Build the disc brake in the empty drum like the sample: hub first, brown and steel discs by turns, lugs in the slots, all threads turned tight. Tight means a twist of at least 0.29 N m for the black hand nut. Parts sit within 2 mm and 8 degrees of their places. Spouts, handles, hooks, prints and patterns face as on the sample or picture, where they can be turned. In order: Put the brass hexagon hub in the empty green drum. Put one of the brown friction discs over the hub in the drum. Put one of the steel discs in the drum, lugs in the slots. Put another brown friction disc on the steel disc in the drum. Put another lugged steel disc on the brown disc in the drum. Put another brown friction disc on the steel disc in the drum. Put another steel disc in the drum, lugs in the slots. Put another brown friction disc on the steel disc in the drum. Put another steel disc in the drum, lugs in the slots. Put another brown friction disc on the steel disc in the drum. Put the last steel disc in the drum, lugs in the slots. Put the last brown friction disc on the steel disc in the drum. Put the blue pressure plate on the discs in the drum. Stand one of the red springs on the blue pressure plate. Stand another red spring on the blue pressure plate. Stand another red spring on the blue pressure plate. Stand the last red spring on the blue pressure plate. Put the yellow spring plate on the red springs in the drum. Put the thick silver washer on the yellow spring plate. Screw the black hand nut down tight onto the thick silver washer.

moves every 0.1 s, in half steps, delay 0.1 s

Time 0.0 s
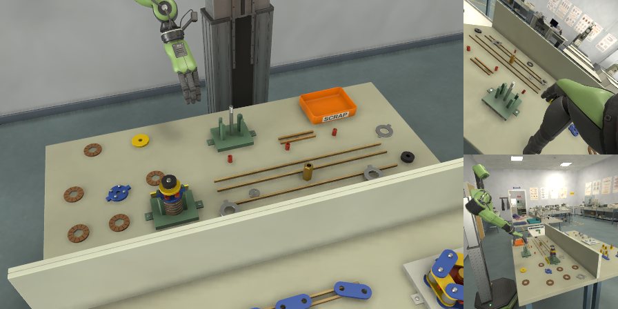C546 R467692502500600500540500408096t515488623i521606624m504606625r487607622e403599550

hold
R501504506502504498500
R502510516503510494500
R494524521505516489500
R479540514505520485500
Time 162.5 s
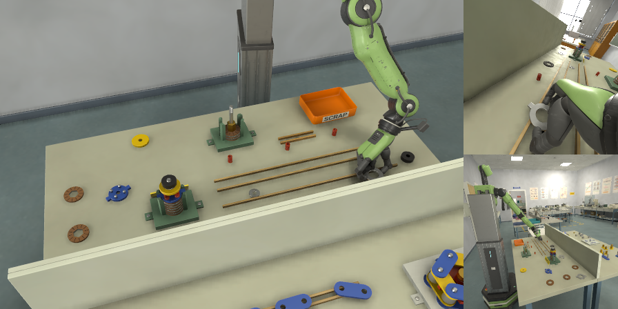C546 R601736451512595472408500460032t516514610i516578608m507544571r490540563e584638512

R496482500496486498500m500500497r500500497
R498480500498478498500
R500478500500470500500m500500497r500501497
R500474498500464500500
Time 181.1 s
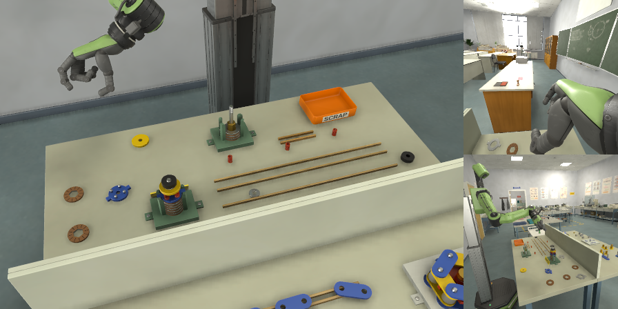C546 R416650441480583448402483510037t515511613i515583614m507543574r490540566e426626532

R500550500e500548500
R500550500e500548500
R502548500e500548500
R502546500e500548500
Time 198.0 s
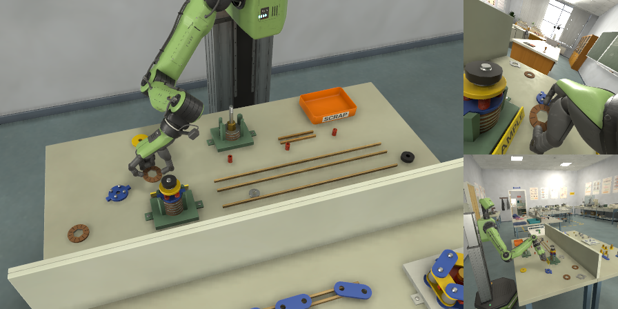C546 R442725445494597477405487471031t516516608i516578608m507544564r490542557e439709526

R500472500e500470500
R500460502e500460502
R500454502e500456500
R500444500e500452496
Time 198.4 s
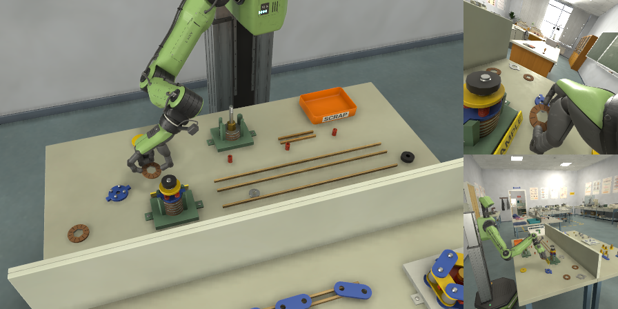C546 R442720445494597477405487471031t516516608i516578608m507544564r490542557e439704526

R500446500e500452496
R500448500e500454498
R500454500e500456500
R500454500e500456500
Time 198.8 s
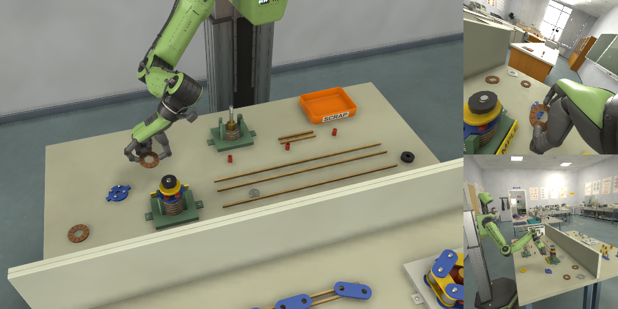C546 R442709445493597477405487471031t516516608i516578608m507544564r490542557e439694525

R500458500e500456500
R502456500e500456500
R500456502e500456500
R500452502e500454500
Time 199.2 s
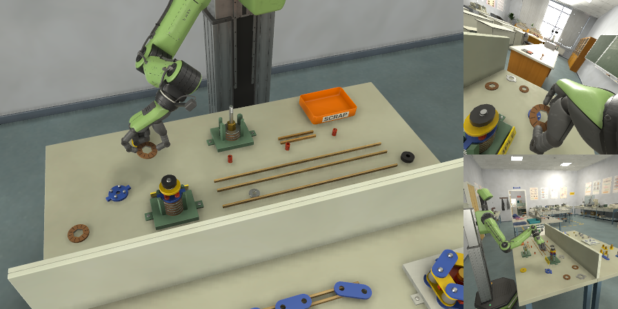C546 R442700445494597477405487471031t516516608i516578608m507544564r490542557e439685525

R500454500e500454500
R500454500e500454500
R500454500e500454500
R500452500e500454500
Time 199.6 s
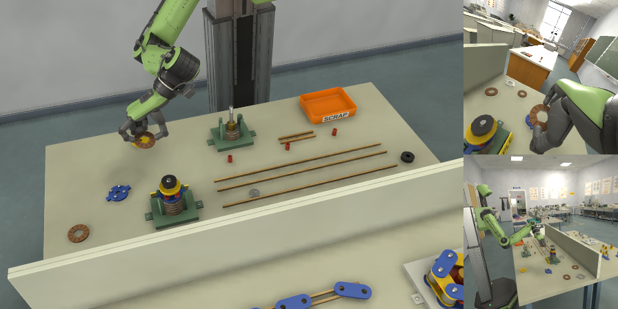C546 R442691445494597477405487471031t516516608i516578608m507544564r490542557e439675525

R500452500e500454500
R500454500e500454500
R500454500e500454500
R500456502e500456502
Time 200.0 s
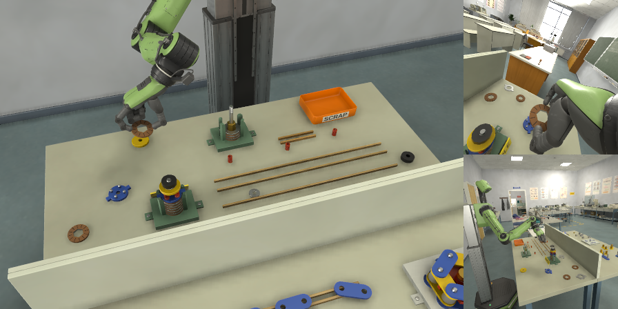C546 R442681445494597477405487471031t516516608i516578608m507544564r490542557e439666525

R500462502e500458504
R500472502e500466504
R500484500e500480502
hold
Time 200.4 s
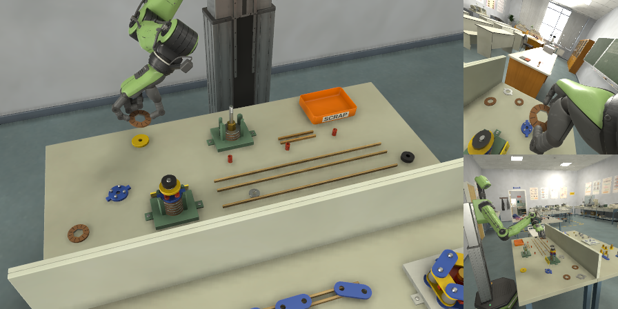C546 R442673445494597477405487471031t516516608i516578608m507544564r490542557e439657526

hold
R502500500
hold
hold
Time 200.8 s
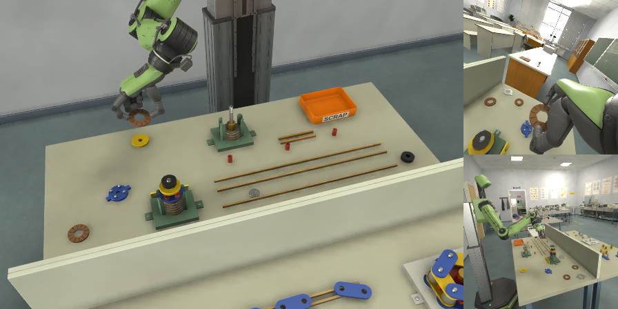C546 R442673445494597477405487471031t516516608i516578608m507544564r490542557e439656526

R513510507500494500500
R527524513500484502500
R542540522502476502500
R553548531502470500500
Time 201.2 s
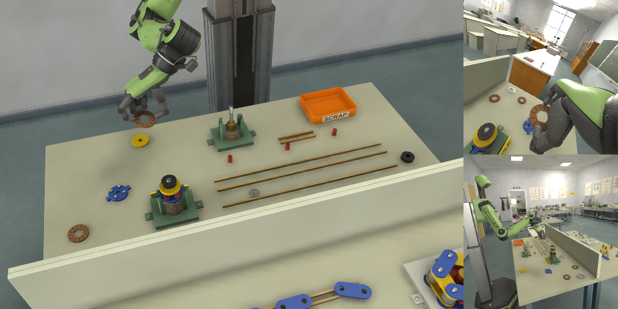C546 R445676446495597477408486464031t516516608i516578608m507544564r490542557e439658528

R564556540502466498500
R567556548502464498500t501505498i500496499r500501500
R570554555504464496500
R570552561503464494500
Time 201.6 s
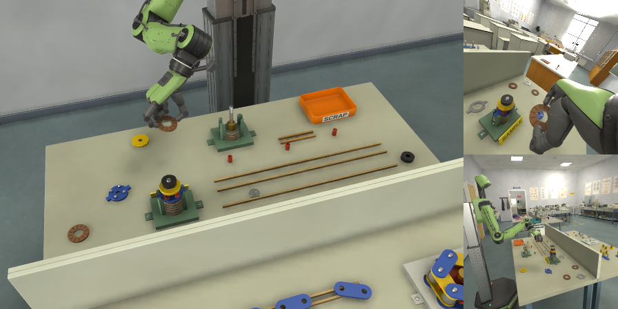C546 R458687455501597478419488443030t516516608i516578608m507544564r490543557e438665538

R569548568503466492500
R567542572501468492500
R566534576501468490500
R564530580501468490500
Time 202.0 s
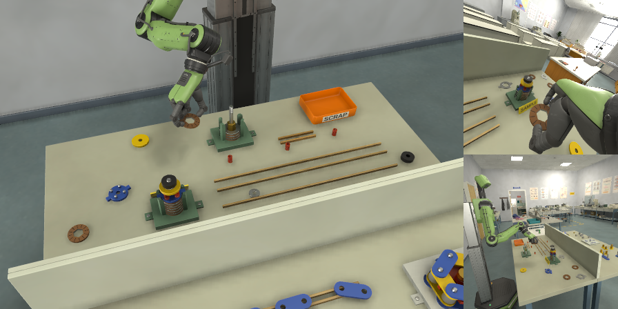C546 R472696469511597480434492426030t517517607i516579608m507544564r490543557e437670552

R562524582501470488500
R561516584501472488500
R554510581501474488500
R547504574501478488500
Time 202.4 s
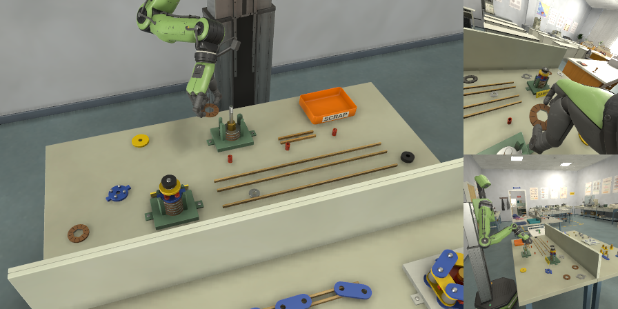C546 R484700486522596484450497413030t517517607i516579608m507544564r490543557e436672567

R536500557501484490500
R524498538501490492500
R514500519t499503500
R505502508
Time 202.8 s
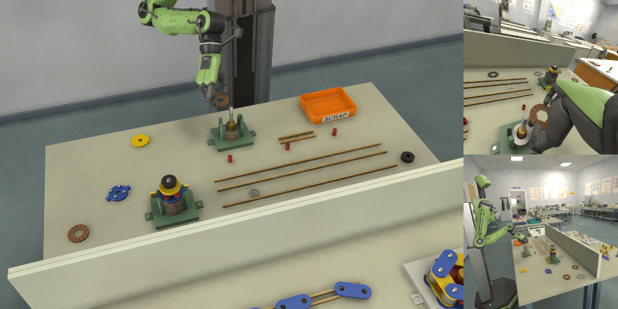C546 R491700496529595487459500409030t517517607i516579608m507544564r490543557e435672577

hold
hold
hold
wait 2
R519502492500496498500
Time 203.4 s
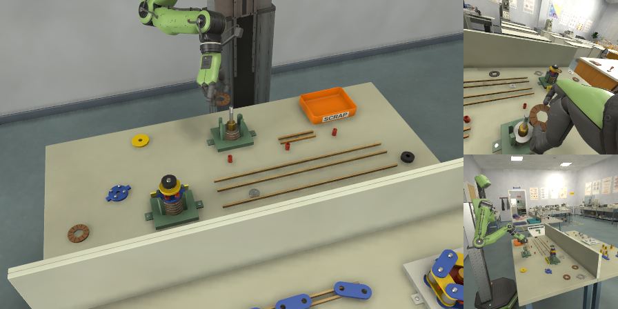C546 R491701497530595487459500409031t516516608i516578608m507544564r490543557e436672578

R535508487499494494500
R539520484499492494500
R529532489500492496500
R516548494500490500500
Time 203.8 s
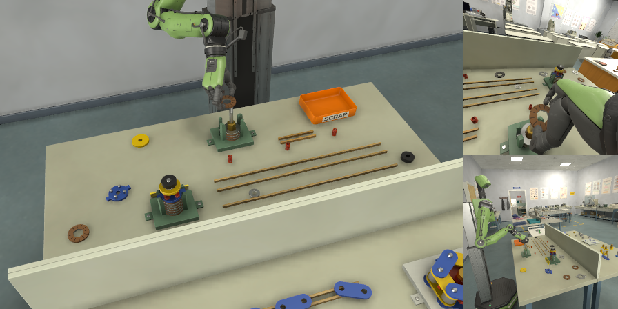C546 R496702495533594488462501407031t516516608i516578608m507544564r490543557e443677579

R506558499500488502500
R500554502500490500500
R500540500
R500526500
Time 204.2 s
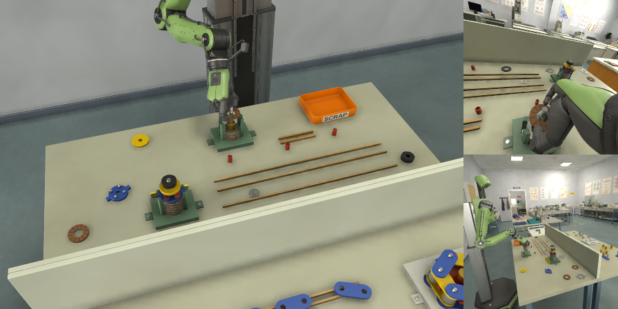C546 R498713494533594490469501405031t516516608i516578608m507544564r490543557e447679583

R500520500
R500516500500498500500
R500516500
R500516500
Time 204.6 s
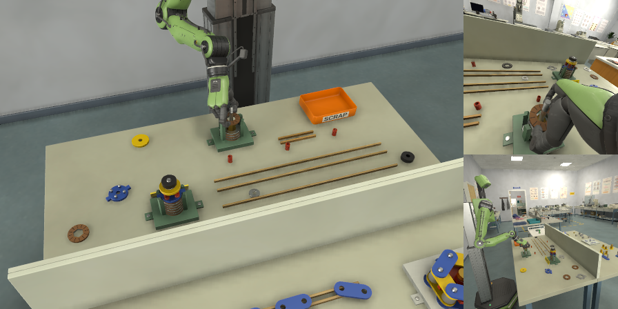C546 R498718494534594491470501404031t516516608i516578608m507544564r490543557e448679584

R500514500500500498500
R500508500
hold
hold
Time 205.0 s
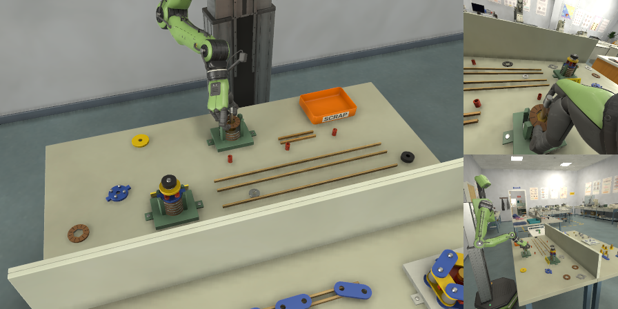C546 R498721494535593491471501404031t516516608i516578608m507544564r490543557e448679585

R500498500t500503499i500497499
R500496500t500501500i500499500
R500494500t500499501i500501501
R500492500t499498503i499502504
R500492500500500502500t499497504i499504506m500500501
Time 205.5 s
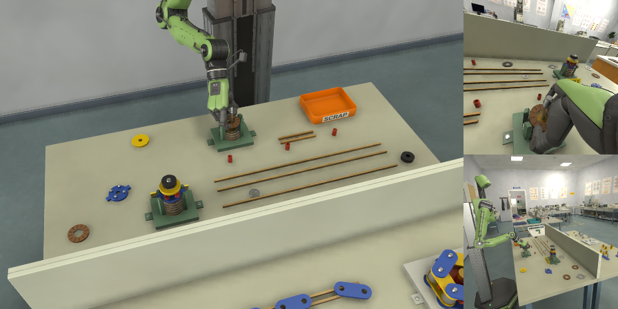C546 R498720494535593491471501404031t516516608i516578608m507544564r490543557e448679585

R500490500t500497504m500499505r500498504
R500476500500502500500t500498502m500500506r500499505
R500456500500504500500m500500506r500499505
R500430500500508500500t500499500m500500505r500499505
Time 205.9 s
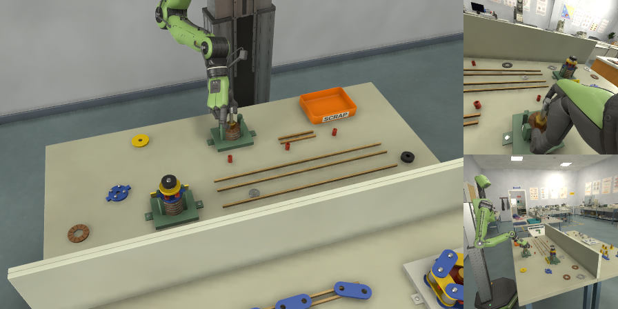C546 R498717494534594490470501405036t515512613i515582614m507543568r490542560e447679584

R502412496500512500500m500500504r500499504
R500412476498514504500r500499503
R495428452499514508500
R491458425499510510500
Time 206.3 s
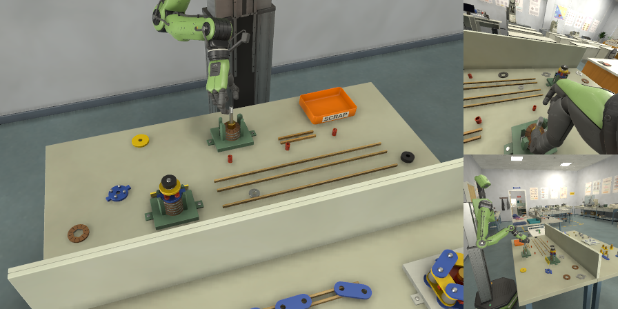C546 R498701492532594487463500407037t515511613i515582614m507544573r490541565e446679577

R487488405499506512500
R483502393499504514500
R481502393499504512500
R479496393497504512500
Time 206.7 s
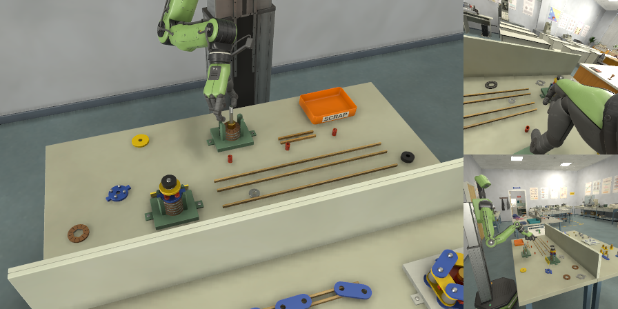C546 R495697474524596485458496409037t515511613i515582614m507544574r490540566e453680559

R476492394499504512500
R474484394499504510500
R472480396499506510500
R470474400501506508500
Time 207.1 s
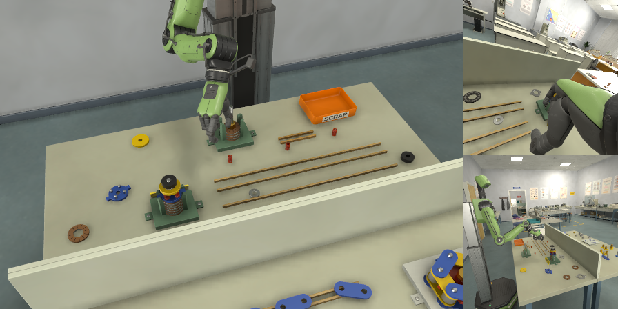C546 R491695453516598485456493410037t515511613i515582614m507544574r490540566e459677542

R468468401501506508500
R466460403503504508500
R465456405503504506500
R465450411502506504500
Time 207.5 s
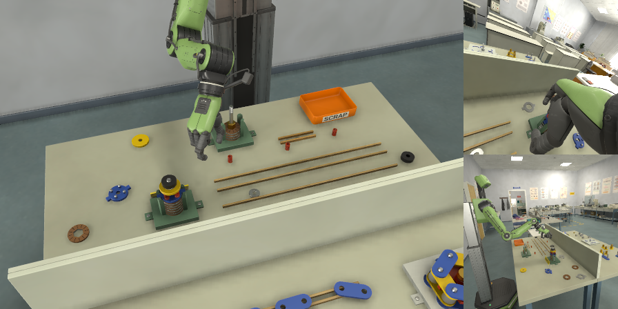C546 R485689432510599486453492412037t515511613i515582614m507544574r490540566e464670525

R464446415504506504500
R462438419506504503500
R460434424506504501500
R463434435506504499500
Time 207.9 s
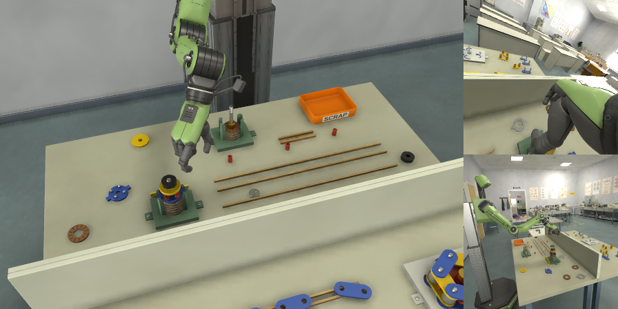C546 R477679414507599490450494413037t515511613i515582614m507544574r490540566e469656509

R467438447506502497500
R474450464504500498500
R484464477504500498500
R493482491
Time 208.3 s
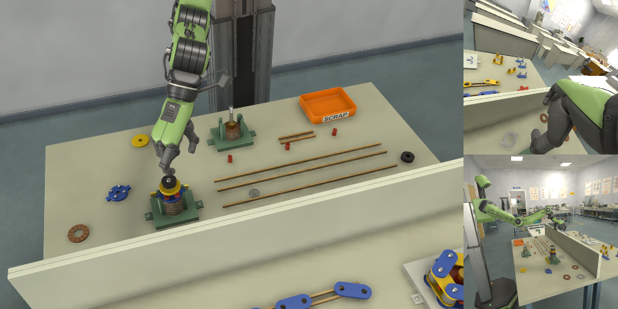C546 R471666403508599494449499414037t515511613i515582614m507544574r490540566e472640498

hold
hold
hold
R500506500
